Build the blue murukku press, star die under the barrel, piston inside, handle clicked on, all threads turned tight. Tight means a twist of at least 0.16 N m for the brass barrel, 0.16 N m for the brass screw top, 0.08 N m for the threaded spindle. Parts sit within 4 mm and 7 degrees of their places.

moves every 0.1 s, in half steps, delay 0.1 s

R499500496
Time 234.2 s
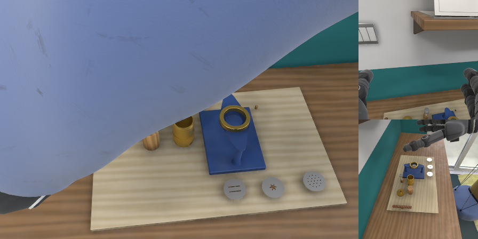C554 R485575362509536593599503489153t500408677i515590678m485590678e550463270

R499506496
R499516496e488536521
R499532496e490552520
R498546497e488564521
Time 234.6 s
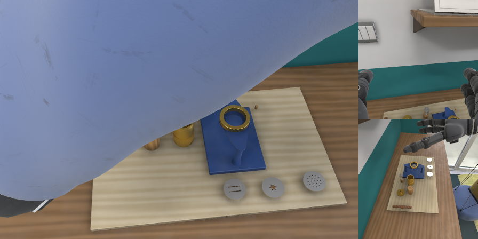C554 R485578361509536593599503489153t500408677i515590678m485590678e549466271

R499556498e482568526
R499552496e483566524
R499544496e488562521
R499538496e491560519
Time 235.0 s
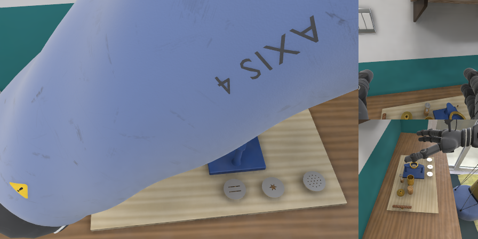C554 R485588362509536593599503489153t500408677i515590678m485590678e548474271

R499540496e491560519
R499542496e490562520
R499542496e490560520
R499532496e495554516
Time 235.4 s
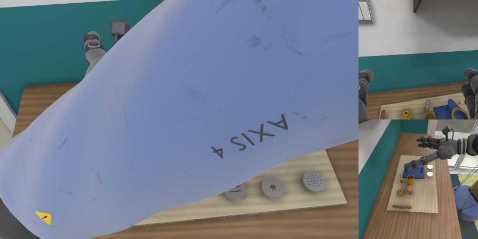C554 R485598362509536593599503489153t500408677i515590678m485590678e549485271

R499516496e495540516
hold
hold
hold
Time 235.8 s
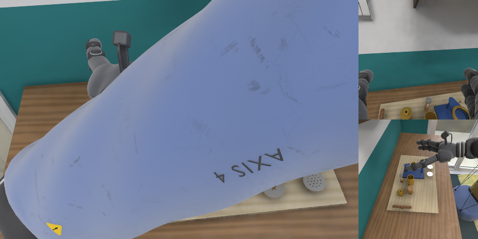C554 R485599361509536593599504489153t500408677i515590678m485590678e550488271

hold
R511504502497500500500t500502500i500498500m500498500
R525506504494500499500t500511500i500489500m500489500
R534510505493498500500t500512500i500488500m500488500
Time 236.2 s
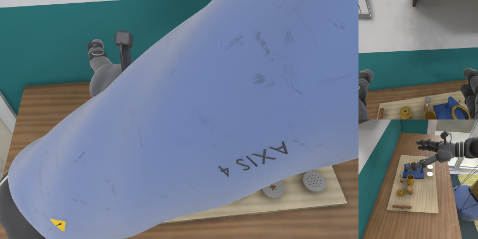C554 R487600362509537592599503489152t500412677i515586679m485586679e552487272

R534514505490498500500t500510499i500489499m500489499
R539524506484498499500t500508499i500490499m500490499
R543534508482498498500t500507500i500489500m500489500
R544542510480498500500t500506500i500488500m500488500e554518562
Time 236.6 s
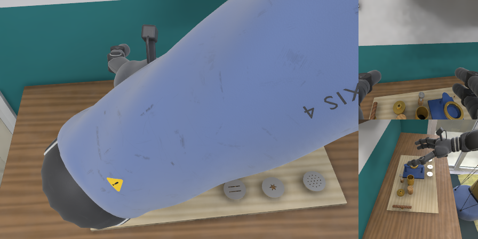C554 R496605364508546588600502490123t500425677i515571678m485571678e563486279

R543544508477498499500t500506500i500488500m500488500e556520563
R540544508474498499500t500507500i500488500m500488500
R538546505474496499500t500508500i500490500m500490500e576540591
R536548506474496499500t500509500i500495500m500495500e584558607
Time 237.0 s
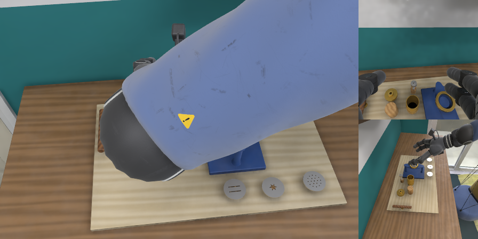C554 R504615366506560580600499492101t500433677i515557678m485557678e578488290

R536550509473496500500t500509500i500496500m500496500
R533548508473496500500t500509500i500498500m500498500e573556583
R531546505474494499500t500504500i500493500m500493500e576570591
R531546505474494499500t500500499i500499500m500499500e575574587
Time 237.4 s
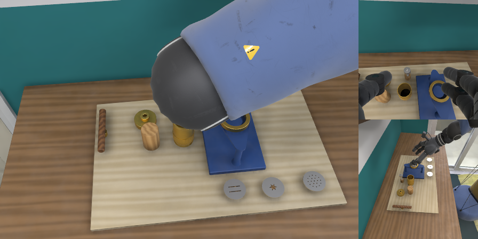C554 R512626368504574567600498496087t500443677i515552678m485552678e596498306

R533552508474496502500t500501500i500498500m500498500e565568574
R530552508474496502500t500502500i500503500m500503500e568580577
R533550508474494502500t500503500i500502500m500502500e569588576
R536552509476494500500
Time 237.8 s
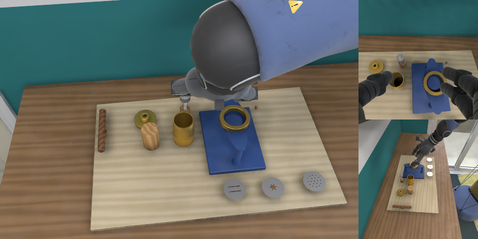C554 R519637370502585552600498500085t500445676i515552678m485552678e613511319

R535550507478496501500t500501500
R531550505480496502500
R532548507481496501500e544572544
R530540508486496501500e543580546
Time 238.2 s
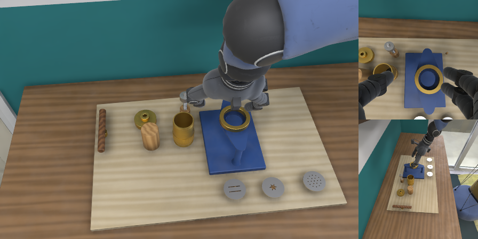C554 R526647372499592539600499504085t500445676i515553678m485553678e625521326

R525530504490498500500e529564536
R521522502493498500500
R516516501496498501500
R510510500496500501500
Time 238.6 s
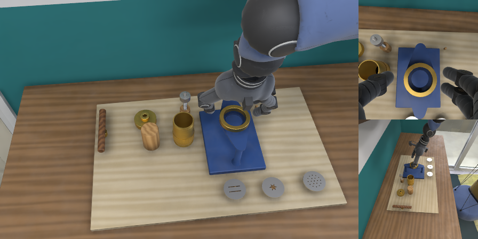C554 R531653373498594533600500506085t500445676i515553678m485553678e632528330

R503504498
R499500496500500500500
hold
R500502497
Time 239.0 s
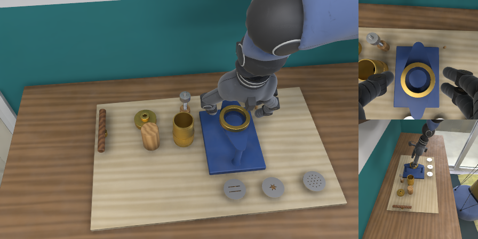C554 R531653373498595532600500506085t500445676i515553678m485553678e633529330

R502522499
R502542499t500504500i500496500m500496500
R500558500t500505500i500495500m500495500
R499562498t500505500i500495500m500495500e486576539
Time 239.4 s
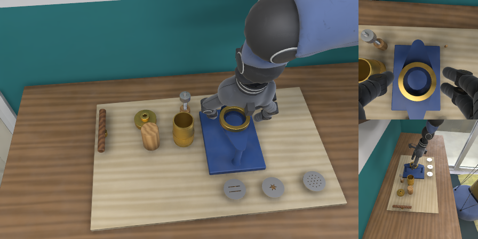C554 R532661373498595532600500506079t500448676i515550678m485550678e632533333

R498552497t500505500i500495500m500495500e493574537
R499534496t500505500i500495500m500495500
R499514496t500505500i500495500m500495500
Rt500505500i500495500m500495500
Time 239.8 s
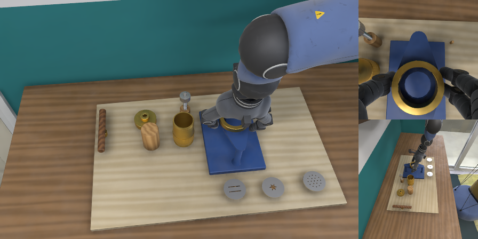C554 R532669373498595532600500505068t500454676i515544678m485544678e632541337

Rt500505500i500495500m500495500
Rt500505500i500495500m500495500
Rt500499500i500495500m500495500
Rt500499500i500495500m500495500
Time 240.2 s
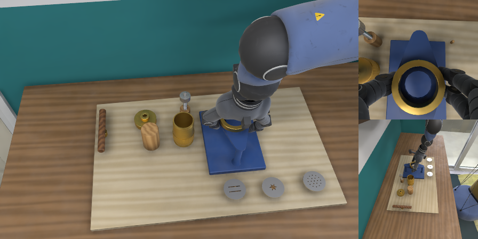C554 R532669373498595532600500506059t500458677i515539678m485539678e632541337

Ri500495500m500495500
Ri500495500m500495500
Ri500495500m500495500
Ri500495500m500495500
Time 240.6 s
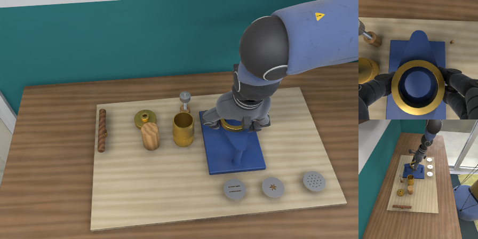C554 R532669373498595532600500505055t500456677i515534678m485533678e632541337

Ri500500499m500495500
Ri500501500m500495500
Rm500495500
Rm500495500
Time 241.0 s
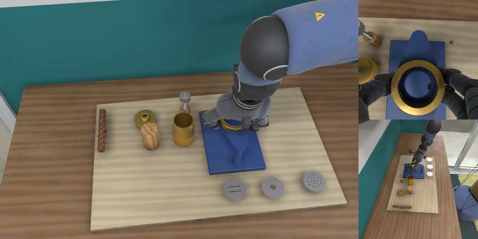C554 R532669373498595532600500506052t500456677i515534678m485527678e632541337

Rm500495500
Rm500495500
Rt500506499i500495499m500497499
Rt500517497i500487497m500489496
Rt500528493i500479494m500481493
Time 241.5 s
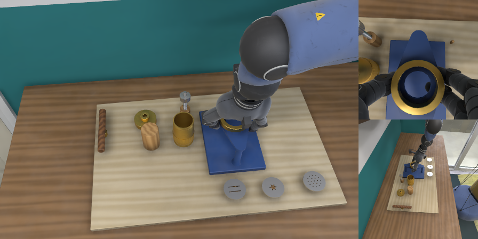C554 R532669373498595532600500506046t500459676i515532678m485523678e632541337

Rt500529491i500479493m500480492
R499496496t500529491i500478493m500479492
R499484496i500479494m500480493
R501472494m500480494
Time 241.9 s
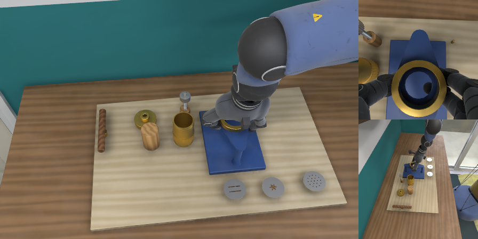C554 R531669373498595532600500505039t500463675i515529677m485520676e632542337

R501462494
R499454496
R496458495
hold
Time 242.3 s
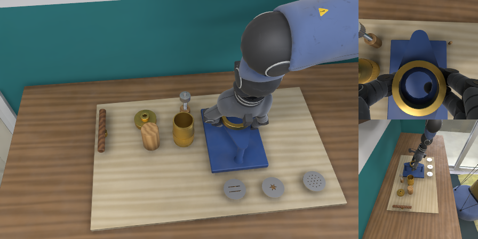C554 R532666374498595532600500505041t500462675i515529677m485521676e633540336

R496460491
hold
hold
R502466482
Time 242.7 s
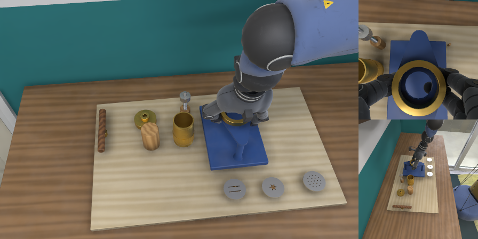C554 R531663373498595533600500506041t500462676i515529678m485521677e633538335

R502446469
R500428456
R496422451e492478489
R494428447e485476489
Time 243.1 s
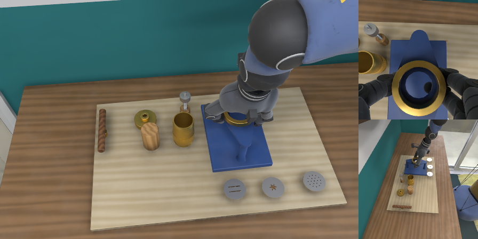C554 R532654366498594533600500506041t500462676i515529678m485521677e635533332

R490432445e482476488
R488440439e475476489
R484446437e473478490
R479456434e464484494
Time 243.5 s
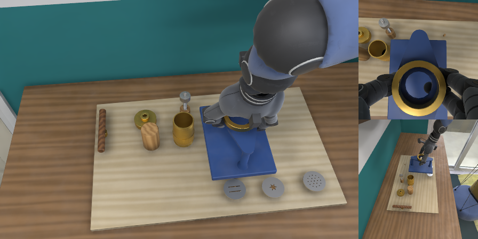C554 R529644355498594533600500506041t500462676i515529678m485521677e633526328

R474466433e449468485
R468480432e438456478
R465490434e433472486
R461502439500500500500e430500502
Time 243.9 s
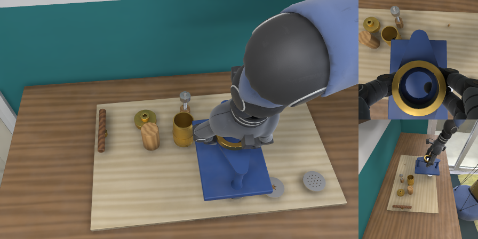C554 R524642344498594533600500506041t500462676i515529678m485521677e626519325

R459514446e431512510
R457522454e428520513
R456524460e428524513
R454528464e430532516
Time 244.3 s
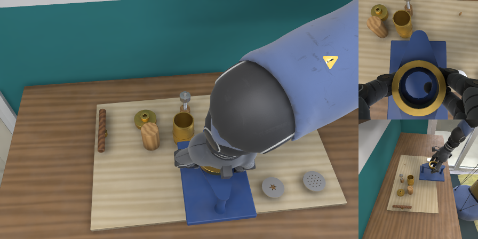C554 R514650333499594533600500505041t500462676i515529678m485521677e609519325

R453530472e430536516
R453532482e433540516
R453532492e437542516
R451528508e446546517
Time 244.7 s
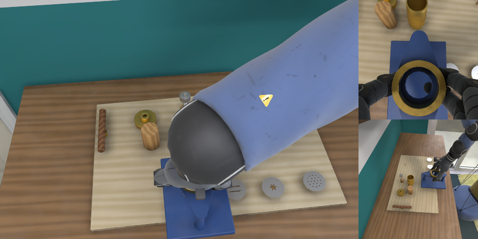C554 R504661331499594533600499505041t500462676i515529678m485521677e595525328

R454520521e455544516
R463506531e469534512
R475494530e481524508
R487484519e490518507
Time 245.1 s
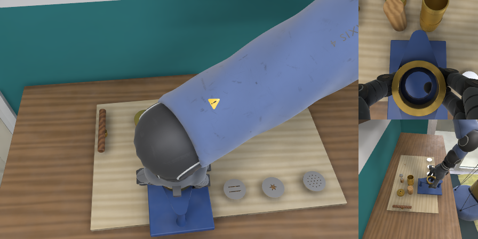C554 R496667337499595533600499505041t500462676i515529678m485521677e588530330

Re496514505
Re495510504
Re495510504
Re494510505
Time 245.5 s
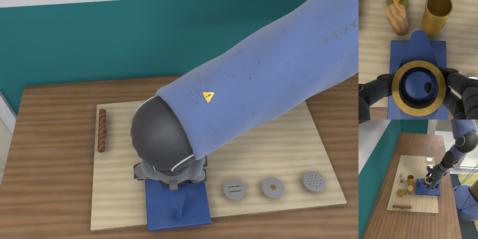C554 R495667338498594533600500505041t500462676i515529678m485521677e588530330

Re492510503
R500482493e492510503
Re494508502
Re492510503
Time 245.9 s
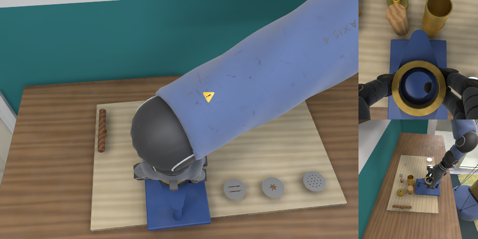C554 R495667338498594533600500505041t500462676i515529678m485521677e588530330

Re494510505
Re492512506
Re492512506
Re492512506
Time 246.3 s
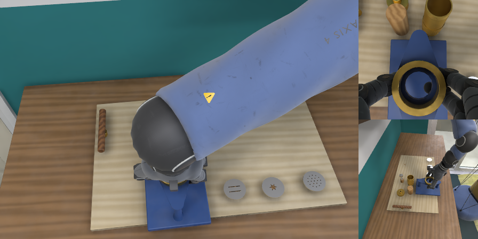C554 R495667338498594533600500505041t500462676i515529678m485521677e588530330

Re492512506
R500486493e492516506
R500496493e489522508
R500504493e487524509
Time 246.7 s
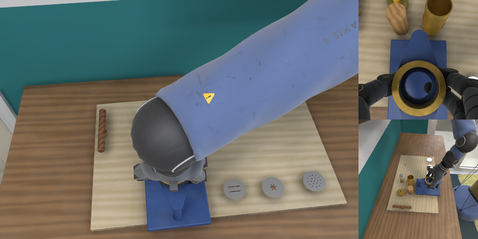C554 R495668338498594533600500505041t500462676i515529678m485521677e588531330

R499506496e487524509
R499518496t500514497i500489497m500489497e487522509
R499516496t500499500i500499500m500499500
Rt500495501i500503501m500502500
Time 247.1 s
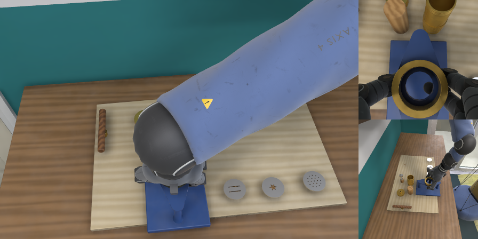C554 R495671338498594533600501505037t500464675i515527677m485521677e587532331

Rt500494501i500505501m500503500
Rt500495500i500505500m500504500
Rt500492501i500512500m500512501
Rt500484501i500519500m500526501
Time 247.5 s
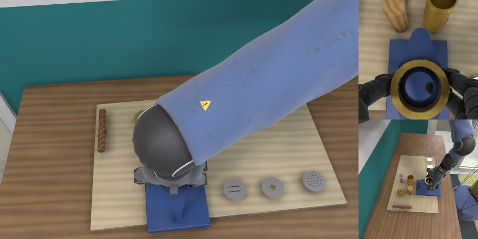C554 R495671338498594533600500505051t500457676i515534678m485526677e586532331

Rt500484501i500519500m500526501
Rt500491500m500519500
Rt500499500
Rt500503500
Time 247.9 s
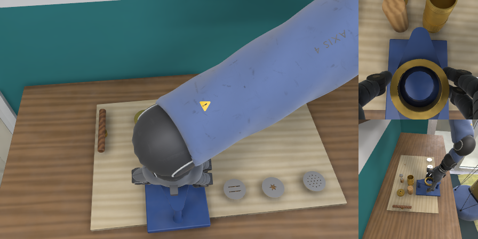C554 R495671338498594533600500505086t500443676i515552678m485551678e586532331

hold
hold
hold
R499476496
R499448496500498500500
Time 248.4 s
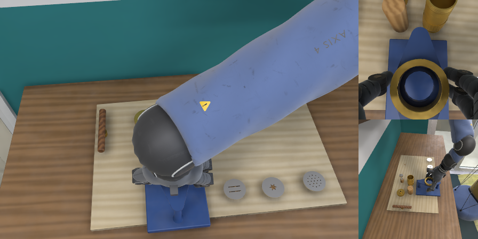C554 R495670338498594533600500505085t500446677i515553678m485552678e587532331

R500418497500494497500
R506404498499490496500t500504500i500496500m500496500e526458478
R538416497496488495500t500512500i500488500m500488500e555462485
R576440497494486495500t500502500i500499500m500499500e588478498
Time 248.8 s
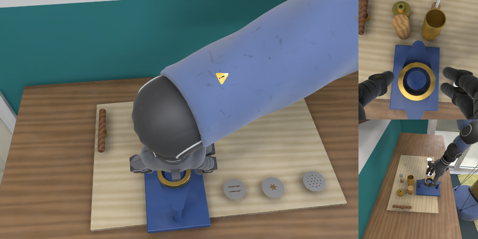C554 R498652338498595532599498512076t500450677i515549678m485548678e596521325

R605472498488484494500t500508499i500494500m500494500e613502512
R615494498483482493500t500503500e619522518
R618514499480480492500t500505500i500495500m500495500e620536519
R615524498478480494500i500498500m500498500e617544519
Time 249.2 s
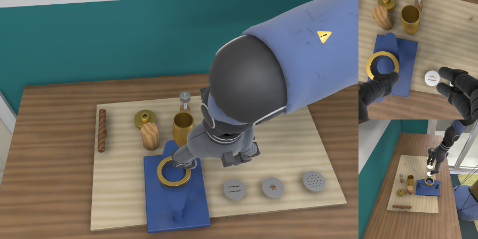C554 R521650338498598522597496526065t500456676i515543678m485543678e622521326

R612538498477482492500t500513498i500490499m500490499
R608548499478484494500t500501500i500497500m500498500
R592562498479486495500t500507499i500494499m500494499
R578568498483488497500t500495501i500502501m500503501e558564519
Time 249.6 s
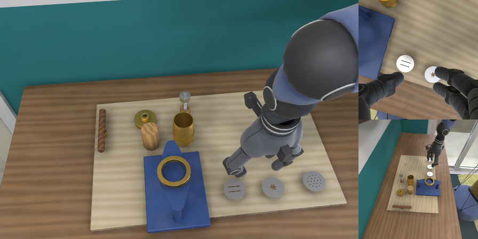C554 R544660337499600506592498538054t500462676i515538678m485538678e646531329

R552560497489492498500
R532544497493496497500e518554522
R515524497496498498500m500501500e504544519
R503508498
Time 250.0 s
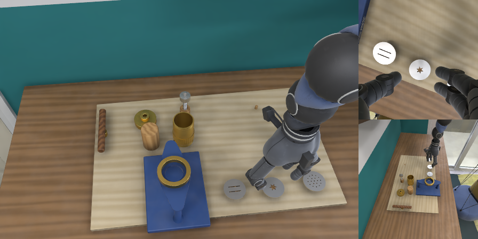C554 R552669337500600500591500542059t500459676i515539678m485540678e653540331

hold
hold
hold
R499518496
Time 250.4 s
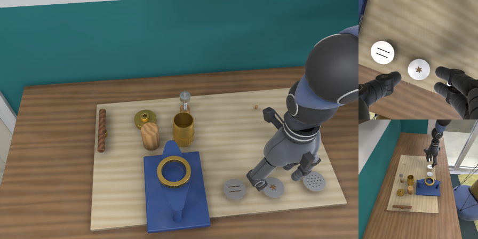C554 R552669337500600500591500542059t500459677i515539679m485540678e653540331

R499538496
R499552496
R498550497500498500500t500504500i500495500m500496500e485552528
R499540498t500505500i500494500m500495500
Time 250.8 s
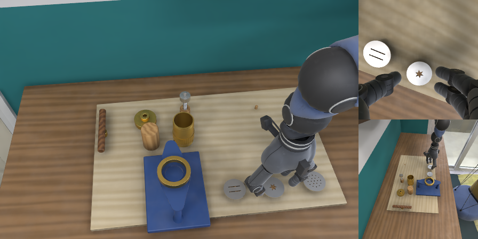C554 R552679337500600500591500542058t500459677i515539679m485540678e651546334

R500526497t500505500m500495500
R499512496t500505500i500494500m500495500
Rt500505500i500494500m500495500
Rt500505500i500499500m500495500
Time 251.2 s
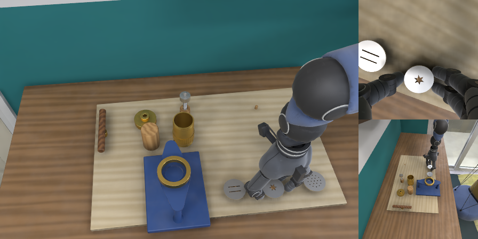C554 R552682337500600500590500543046t500465677i515533679m485534678e650549335

Rt500499500m500495500
Rt500503499i500496499m500498499
Rt500505499i500494499m500497499
Ri500495499m500498499
